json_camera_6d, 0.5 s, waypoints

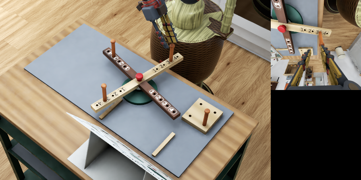R 138 -205 1801, 40 80 45, 62 -60 50, 34. Camera 2346, 0 -64 -77
{"arm": {"position": [0.138, -0.205, 1.801], "rotation": [-0.673, -0.080, 0.736, 0.622, -0.600, 0.504], "gripper": 0.034}}

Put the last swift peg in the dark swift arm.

{"arm": {"position": [0.214, -0.104, 1.719], "rotation": [-0.453, -0.215, 0.865, 0.847, -0.406, 0.343], "gripper": 0.036}}
